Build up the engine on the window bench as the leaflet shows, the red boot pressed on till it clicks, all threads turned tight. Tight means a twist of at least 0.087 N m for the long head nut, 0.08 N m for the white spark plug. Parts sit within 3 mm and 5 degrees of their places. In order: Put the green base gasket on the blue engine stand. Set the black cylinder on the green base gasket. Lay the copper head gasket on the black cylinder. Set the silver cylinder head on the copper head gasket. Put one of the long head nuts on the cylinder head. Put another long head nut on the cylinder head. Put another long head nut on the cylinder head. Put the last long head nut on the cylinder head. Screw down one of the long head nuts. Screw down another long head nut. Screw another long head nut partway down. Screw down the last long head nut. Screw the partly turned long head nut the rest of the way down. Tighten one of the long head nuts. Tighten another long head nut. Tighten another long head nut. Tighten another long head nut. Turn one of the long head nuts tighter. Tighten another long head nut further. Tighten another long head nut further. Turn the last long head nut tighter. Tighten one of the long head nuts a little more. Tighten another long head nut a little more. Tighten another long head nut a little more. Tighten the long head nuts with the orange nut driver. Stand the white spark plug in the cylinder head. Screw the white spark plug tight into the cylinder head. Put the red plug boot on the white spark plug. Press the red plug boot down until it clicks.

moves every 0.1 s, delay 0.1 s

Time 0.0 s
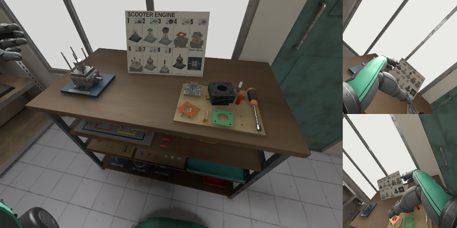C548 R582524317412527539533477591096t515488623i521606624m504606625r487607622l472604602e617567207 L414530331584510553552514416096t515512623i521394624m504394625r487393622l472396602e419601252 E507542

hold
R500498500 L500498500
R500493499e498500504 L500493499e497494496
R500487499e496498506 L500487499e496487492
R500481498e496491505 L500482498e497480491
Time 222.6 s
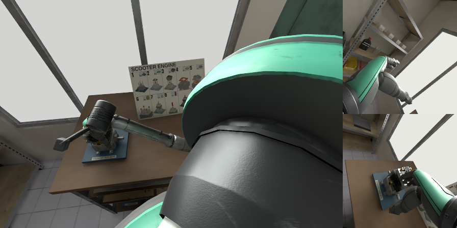C547 R433615322499600501422499563084t515498624i521597625m503596625r486594622l472597606e529603304 L361531212493510599599515505096t515512623i521394624m504394625r487393622l472396602e440598162 E446548

R524501516i500499500m501500500r501502500
R525499528m500499500
R512499526
R496500515
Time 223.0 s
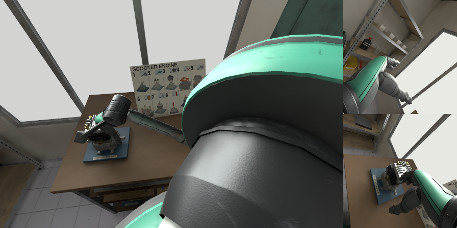C547 R442615330500600501421500562084t515498624i521596625m504597625r488597622l472597606e538602306 L361531212493510599599515505096t515512623i521394624m504394625r487393622l472396602e441598162 E446548

R486500501
R483500490
R482500483
R481501478i502509499
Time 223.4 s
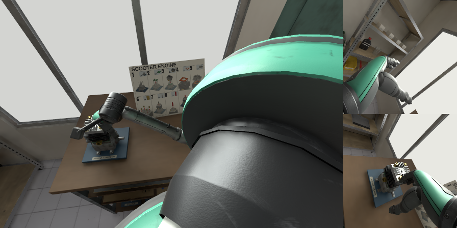C547 R437615330500600501422499563078t515498624i518588626m500593625r488597622l472597606e534601307 L361531212493510599599515505096t515512623i521394624m504394625r487393622l472396602e441598162 E446548

R481502477i503510499
R484502476i501502500m504506500r501500500
R497503484i501499500m505510500
R513503496i499498500m502502500
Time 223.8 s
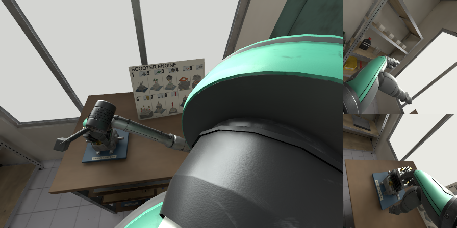C547 R433615323499600502423498563084t515498624i522598625m503596625r485594622l471597606e529603304 L361531212493510599599515505096t515512623i521394624m504394625r487393622l472396602e441598162 E446548

R524501516
R526499527m500499500
R517499520
R506499508
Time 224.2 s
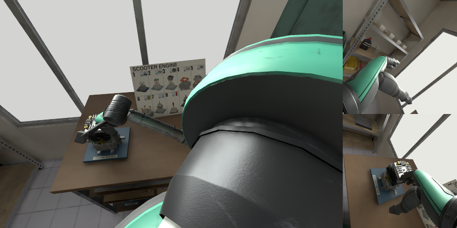C547 R442615329500600501421500562083t515498624i521596625m504597625r488596622l472597606e538602306 L361531212493510599599515505096t515512623i521394624m504394625r487393622l472396602e441598162 E446548

hold
R498500499
hold
hold
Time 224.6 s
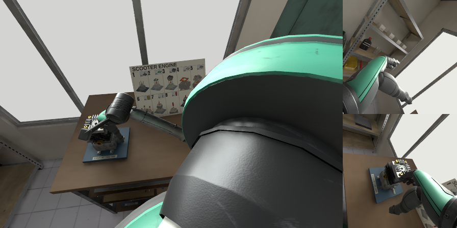C547 R443615330500600500421500561083t515498624i521596625m504596625r488596622l472597606e540601307 L361531212493510599599514505096t515512623i521394624m504394625r487393622l472396602e442598163 E446548

R496500505
R490500509
R486500502
R485500491
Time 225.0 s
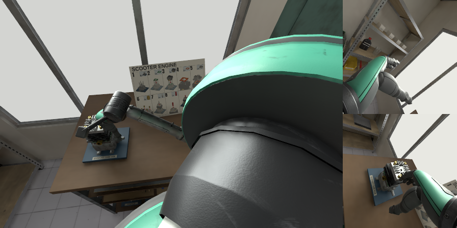C547 R440616332500600500421500561081t515498624i520592626m504596625r488596622l472597606e537601307 L361531212493510599599515505096t515512623i521394624m504394625r487393622l472396602e441598162 E446548

R484500484i502506499
R482500480499498500500i503510499
R482501479m503504500
R484501477i500502500m504506501
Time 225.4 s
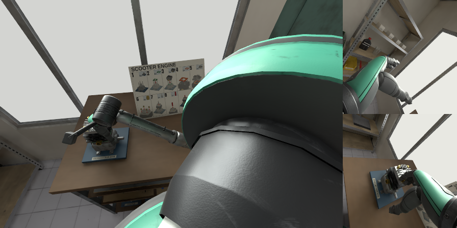C547 R435615327500600501422499563080t515498624i521596625m499589625r487596622l472597606e530602306 L361531212493510599599515505096t515512623i521394624m504394625r487393622l472396602e440598162 E446548

R499503487i500499500m503508501
R514503495i499498500m501501500r504502500
R522502511r505499500e526496507
R523499525r503499500l501500500e524493512
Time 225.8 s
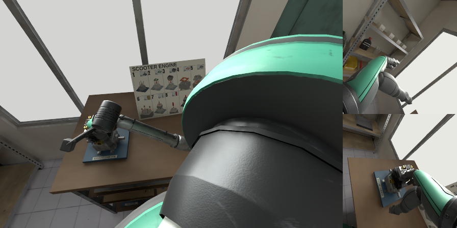C547 R438616323500600500421500562084t515498624i521596625m504597625r486597622l472597606e533603304 L361531212493510599599514505096t515512623i521394624m504394625r487393622l472396602e442598162 E446548

R511499525r502499500
R496500516
R486500502500500500500
R484500490
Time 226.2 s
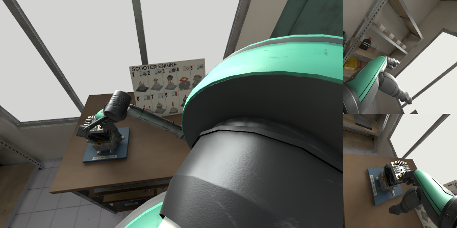C547 R440616332500600500421500561082t515498624i520592626m504596625r488596622l472597606e537601308 L361531212493510599599515505096t515512623i521394624m504394625r487393622l472396602e441598162 E446548

R483499484i502506499
R481500479i503510499m502502500
R481502478i503510499
R484502476i500502500m504506500r500501500
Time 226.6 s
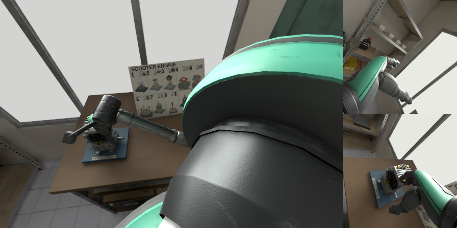C547 R435615327500600501423499564081t515498624i521596625m498591625r486595622l472597606e530602307 L361531212493510599599515505096t515512623i521394624m504394625r487393622l472396602e440598162 E446548

R496502481m507508501
R512502495i499498500m503503500
R521501511r506500500
R525499526m500499500
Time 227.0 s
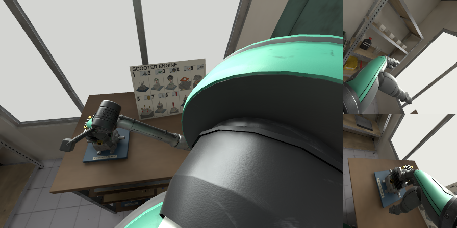C547 R438615323500600500421500562084t515498624i521597625m504597625r487597622l472597606e534602305 L361531212493510599599514505096t515512623i521394624m504394625r487393622l472396602e442598162 E446548

R517499520m500499500
R507500508
hold
hold
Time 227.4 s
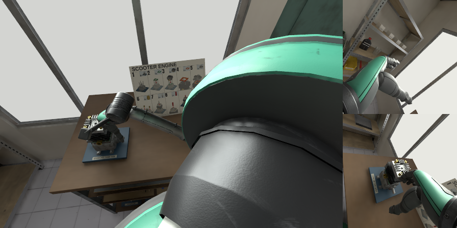C547 R443615330500600500421500561083t515498624i521596625m504596625r488597622l472597606e539601307 L361531212493510599599515505096t515512623i521394624m504394625r487393622l472396602e441598162 E446548

hold
hold
R499491501500499500500t500495500i500505500m500505500r500505500l500504498
R497483502500497500500t500490498i500509499m500510500r500509500l500508496
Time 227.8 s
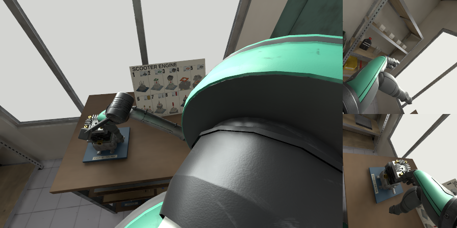C547 R443615330501600500421500561084t515498624i521596625m504596625r488597622l472597606e540601308 L361531212493510599599515505096t515512623i521394624m504394625r487393622l472396602e441598162 E446548

R495485503500491500500t500491499i500509499r500509500
R495493503500485500500
R494498503500482500500
R494499503500481500500
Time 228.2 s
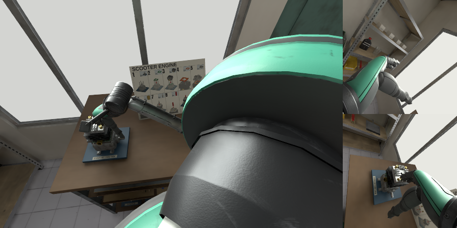C547 R441610331501600500412501547096t515488623i521606624m504606625r488607622l472604603e538599311 L361531212493510599599515505096t515512623i521394624m504394625r487393622l472396602e441598162 E446548

R494498503500481500500
R494499503500481501500
R493500504500481501500
R492500504500481500500
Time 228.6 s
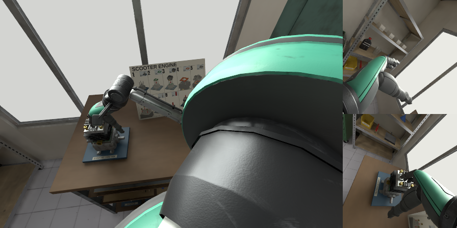C547 R438610332500600500402500520096t515488623i521606624m504606625r488607622l472604602e538596317 L361531212493510599599515505096t515512623i521394624m504394625r487393622l472396602e441598162 E446548

R492499504500481500500
R493499503500482500500
R493500503500482500500
R493500504500481500500
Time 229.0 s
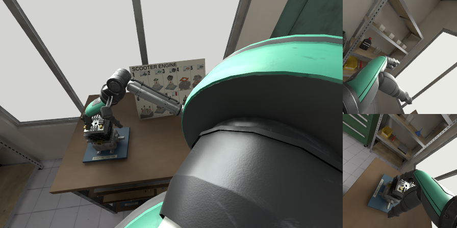C547 R435610334501600500400501492096t515488623i521606624m504606625r488607622l472604602e535593322 L361531212493510599599515505096t515512623i521394624m504394625r487393622l472396602e441598162 E446548

R493500504500481501500
R493500503500481501500
R493500503500481500500
R493499504501482500500
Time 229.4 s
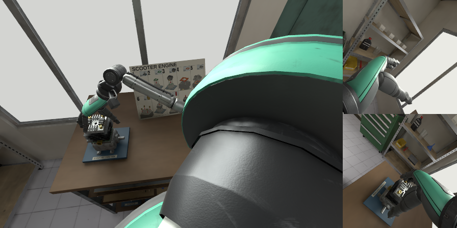C547 R432610335500600500407500463096t515488623i521606624m504606625r488607622l472604602e530590327 L361531212493510599599515505096t515512623i521394624m504394625r487393622l472396602e441598162 E446548

R493499503501482500500
R493500503500481500500
R493500503500481500500
R493499503500482500500
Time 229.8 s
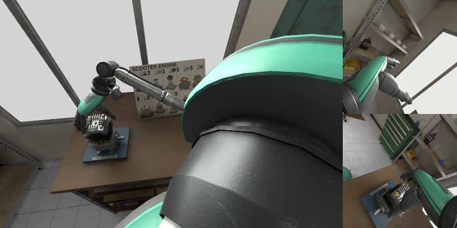C547 R429610337500600500421500438096t515488623i521606624m504606625r488607622l472604602e522586330 L361531212493510599599515505096t515512623i521394624m504394625r487393622l472396602e441598162 E446548

R494500502500485500500
R495500502500488500500
R497500502500491500500
R498500501500495500500
